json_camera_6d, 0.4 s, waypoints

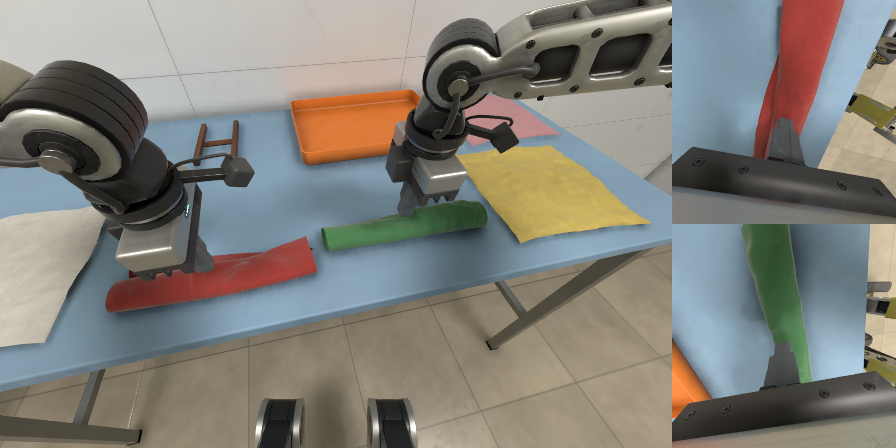R 112 -27 412, -2 58 81, 22 80 -57, 0. L -179 52 348, -3 58 81, 22 80 -56, 0. Base. Head 0 49. Camera 343, 0 -66 -75
{"right": {"position": [0.112, -0.027, 0.412], "rotation": [0.976, -0.166, 0.142, 0.217, 0.795, -0.566], "gripper": 0.000}, "left": {"position": [-0.179, 0.052, 0.348], "rotation": [0.976, -0.161, 0.146, 0.216, 0.798, -0.563], "gripper": 0.000}, "base": [0.000, 0.000, 0.000], "head": [0.000, 0.849]}

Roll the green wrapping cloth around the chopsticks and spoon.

{"right": {"position": [0.115, -0.008, 0.411], "rotation": [0.976, -0.166, 0.141, 0.217, 0.794, -0.567], "gripper": 0.004}, "left": {"position": [-0.176, 0.071, 0.345], "rotation": [0.976, -0.161, 0.147, 0.216, 0.797, -0.564], "gripper": 0.004}, "base": [0.000, 0.000, 0.000], "head": [-0.001, 0.850]}
